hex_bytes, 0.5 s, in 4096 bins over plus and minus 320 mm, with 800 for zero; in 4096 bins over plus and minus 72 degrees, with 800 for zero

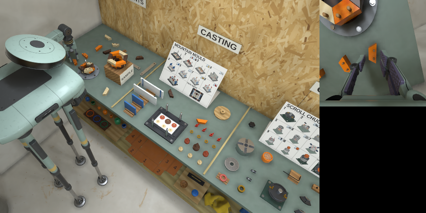R -592 1265 1363, 0 100 0, -91 0 -42, 40. Base. Camera 1318, 4 81 59, 100 -5 0

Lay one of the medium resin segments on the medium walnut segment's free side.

8177FD891800800800B58800800800
